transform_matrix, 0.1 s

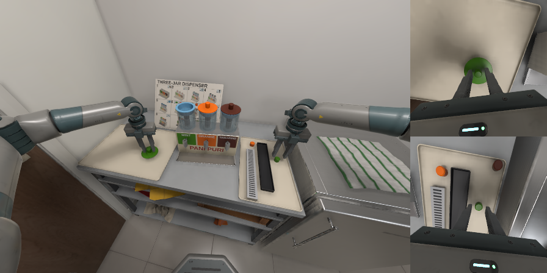R 599 -355 50, 0 0 -100, -16 -99 0, 41. L 628 323 33, 0 0 -100, 15 -99 0, 37. Base. Head 2 42. Camera 139 3 581, 74 3 -67, 4 -100 0
right matrix: 0.986 -0.165 -0.001 0.599 -0.165 -0.986 -0.002 -0.355 -0.001 0.002 -1.000 0.050; gripper: 0.041
left matrix: 0.989 0.150 0.000 0.628 0.150 -0.989 0.001 0.323 0.000 -0.001 -1.000 0.033; gripper: 0.037
base: 0.000 0.000 0.000
head: 0.036 0.734

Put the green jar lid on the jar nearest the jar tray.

left matrix: 0.990 0.141 -0.001 0.627 0.141 -0.990 0.001 0.323 -0.001 -0.002 -1.000 0.033; gripper: 0.017
